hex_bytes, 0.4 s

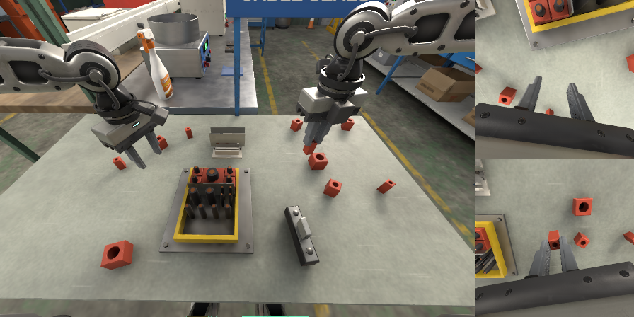R 180 269 298, 1 100 0, 98 -1 21, 17. L -222 309 279, 0 100 0, -44 1 -90, 43. Base. Head 0 49. Camera 419, 0 75 66, 100 0 0

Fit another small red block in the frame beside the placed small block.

6FA2B880981481293BEAD2AE8C18637F47F7C169BF800800800800800
